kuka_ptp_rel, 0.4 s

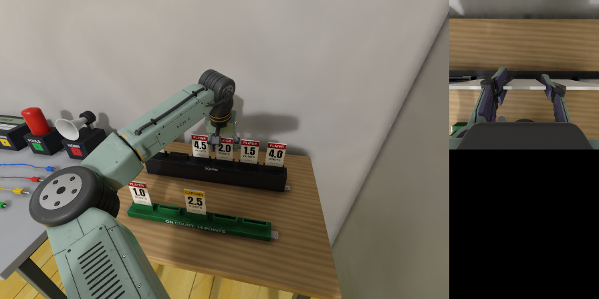R joints -60 99 74 91 -88 -86 -32, 831 129 153, 38 0 -92, -1 -100 0, 64. Torso joints 595. Camera 243 16 543, 81 15 -56, 19 -98 0

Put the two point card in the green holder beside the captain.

GRIP(53.4)
